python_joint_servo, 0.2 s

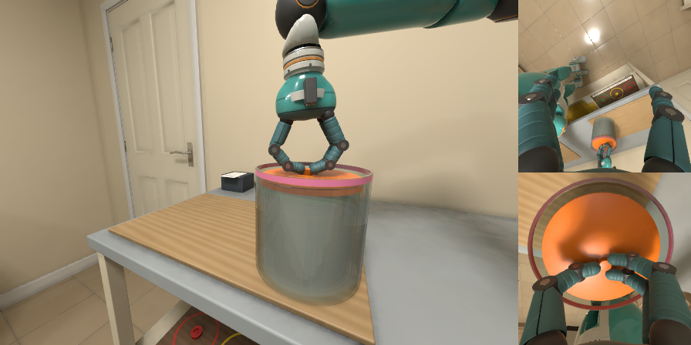R joints 109 85 -89 121 -72 88 5, 369 -283 1036, -6 -7 -100, -62 -78 10, 7, tips 0 -14 131, 12 12 133, -12 8 132. L joints 133 79 -83 94 -55 112 44, 388 268 1270, 0 0 -100, 100 -8 0, 126, tips 0 75 145, 12 -74 147, -12 -74 147. Torso joints 476. Base. Head -35 10. Camera 184 -54 1086, 81 -56 -18, -57 -82 0
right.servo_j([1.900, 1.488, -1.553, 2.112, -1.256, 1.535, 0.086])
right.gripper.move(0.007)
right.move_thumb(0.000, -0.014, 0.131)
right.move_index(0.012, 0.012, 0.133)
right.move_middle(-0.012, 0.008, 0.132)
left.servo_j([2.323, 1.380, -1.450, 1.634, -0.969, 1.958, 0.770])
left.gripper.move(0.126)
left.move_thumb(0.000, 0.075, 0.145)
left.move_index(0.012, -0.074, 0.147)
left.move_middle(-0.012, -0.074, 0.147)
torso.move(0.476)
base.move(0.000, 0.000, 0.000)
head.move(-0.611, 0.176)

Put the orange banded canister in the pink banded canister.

right.servo_j([1.897, 1.485, -1.553, 2.110, -1.258, 1.535, 0.085])
right.gripper.move(0.000)
right.move_thumb(0.000, -0.011, 0.129)
right.move_index(0.012, 0.008, 0.131)
right.move_middle(-0.012, 0.006, 0.131)
left.servo_j([2.321, 1.379, -1.451, 1.633, -0.969, 1.957, 0.768])
